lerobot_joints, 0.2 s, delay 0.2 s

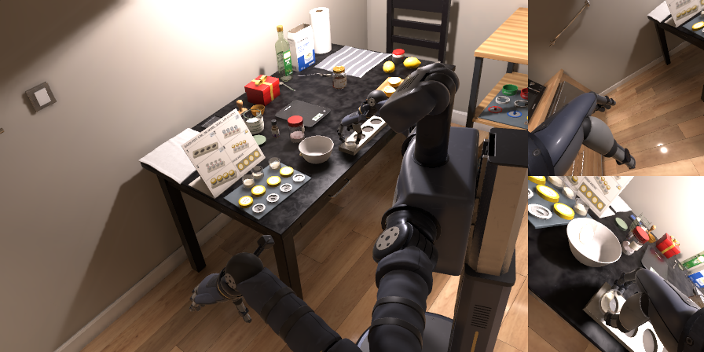R joints -11 43 43 94 54 -77 -19, 397 -616 795, 0 0 -100, 99 -16 0, 41, tips 15 19 124, 23 75 125, 7 76 125, -10 43 56, -22 42 51. L joints 47 99 -31 121 93 -66 19, 431 399 1029, 0 0 -100, -99 17 0, 96, tips 15 12 123, 21 -106 124, 4 -106 125, -13 -107 122, -28 -104 102. Torso joints 619. Base. Camera -2 895 1875, 38 -69 -61, -92 -37 -15
{"right_j1.pos": -10.9, "right_j2.pos": 43.1, "right_j3.pos": 43.2, "right_j4.pos": 94.0, "right_j5.pos": 54.2, "right_j6.pos": -76.6, "right_j7.pos": -19.1, "right_grip.pos": 43, "right_thumb_x.pos": 15.0, "right_thumb_y.pos": 19.3, "right_thumb_z.pos": 124.5, "right_index_x.pos": 23.5, "right_index_y.pos": 75.3, "right_index_z.pos": 125.3, "right_middle_x.pos": 6.6, "right_middle_y.pos": 75.8, "right_middle_z.pos": 125.4, "right_ring_x.pos": -9.8, "right_ring_y.pos": 43.0, "right_ring_z.pos": 56.1, "right_little_x.pos": -21.7, "right_little_y.pos": 41.6, "right_little_z.pos": 50.7, "left_j1.pos": 47.3, "left_j2.pos": 99.1, "left_j3.pos": -30.8, "left_j4.pos": 121.4, "left_j5.pos": 93.0, "left_j6.pos": -65.5, "left_j7.pos": 18.6, "left_grip.pos": 100, "left_thumb_x.pos": 15.1, "left_thumb_y.pos": 12.0, "left_thumb_z.pos": 123.1, "left_index_x.pos": 21.1, "left_index_y.pos": -105.7, "left_index_z.pos": 124.2, "left_middle_x.pos": 4.0, "left_middle_y.pos": -106.2, "left_middle_z.pos": 125.3, "left_ring_x.pos": -12.5, "left_ring_y.pos": -106.9, "left_ring_z.pos": 121.6, "left_little_x.pos": -28.1, "left_little_y.pos": -104.4, "left_little_z.pos": 102.2, "t1.pos": 618.5, "forward.pos": 0.0, "left.pos": 0.0, "turn_left.pos": 0.0}

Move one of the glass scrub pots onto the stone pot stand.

{"right_j1.pos": -10.9, "right_j2.pos": 43.1, "right_j3.pos": 43.2, "right_j4.pos": 94.0, "right_j5.pos": 54.3, "right_j6.pos": -76.6, "right_j7.pos": -19.0, "right_grip.pos": 48, "right_thumb_x.pos": 14.9, "right_thumb_y.pos": 15.8, "right_thumb_z.pos": 124.5, "right_index_x.pos": 23.8, "right_index_y.pos": 78.6, "right_index_z.pos": 125.4, "right_middle_x.pos": 6.3, "right_middle_y.pos": 79.1, "right_middle_z.pos": 125.5, "right_ring_x.pos": -9.9, "right_ring_y.pos": 42.8, "right_ring_z.pos": 56.0, "right_little_x.pos": -20.9, "right_little_y.pos": 40.9, "right_little_z.pos": 51.1, "left_j1.pos": 47.3, "left_j2.pos": 99.1, "left_j3.pos": -30.8, "left_j4.pos": 121.4, "left_j5.pos": 93.0, "left_j6.pos": -65.5, "left_j7.pos": 18.6, "left_grip.pos": 100, "left_thumb_x.pos": 15.1, "left_thumb_y.pos": 12.0, "left_thumb_z.pos": 123.1, "left_index_x.pos": 21.1, "left_index_y.pos": -105.7, "left_index_z.pos": 124.2, "left_middle_x.pos": 4.0, "left_middle_y.pos": -106.2, "left_middle_z.pos": 125.3, "left_ring_x.pos": -12.5, "left_ring_y.pos": -106.9, "left_ring_z.pos": 121.5, "left_little_x.pos": -28.1, "left_little_y.pos": -104.4, "left_little_z.pos": 102.2, "t1.pos": 618.5, "forward.pos": 0.0, "left.pos": 0.0, "turn_left.pos": 0.0}
